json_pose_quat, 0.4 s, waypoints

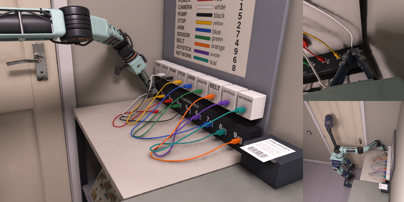R 770 299 61, 57 1 -82, -1 100 1, 17. Base. Camera 249 -744 405, 42 84 -33, 90 -44 1
{"arm": {"position": [0.770, 0.299, 0.061], "rotation": [0.301, -0.003, 0.954, 0.004], "gripper": 0.017}, "base": [0.000, 0.000, 0.000]}

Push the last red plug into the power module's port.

{"arm": {"position": [0.768, 0.298, 0.061], "rotation": [0.299, -0.003, 0.954, 0.003], "gripper": 0.031}}
